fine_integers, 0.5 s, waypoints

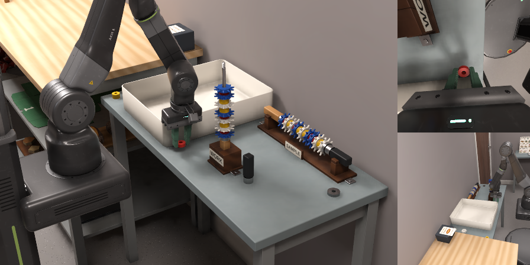R 383 -25 39, 1 16 -99, -100 6 0, 27. Base. Camera -380 -1478 979, 43 76 -49, 86 -51 -4
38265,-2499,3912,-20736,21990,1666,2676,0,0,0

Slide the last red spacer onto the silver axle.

39268,-4478,15779,-21100,21656,1687,1676,1,4,-1
